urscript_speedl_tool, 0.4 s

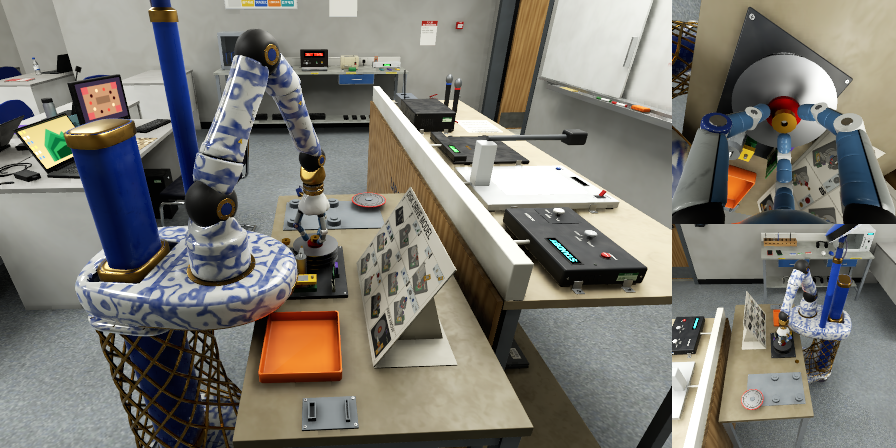R -64 611 1064, 1 100 1, 100 -1 4, 37, tips 0 -27 147, 23 13 147, -23 14 147. Base. Camera 1512, 0 47 88, 100 0 0

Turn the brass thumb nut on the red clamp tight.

speedl(in_tool([0.000, 0.000, 0.001, -0.01, -0.01, -2.18]), a=5)
rq_move(188)
set_thumb([0.000, 0.000, 0.000])
set_index([0.000, 0.000, 0.000])
set_middle([0.000, 0.000, 0.000])
set_base([0.000, 0.000, 0.000])
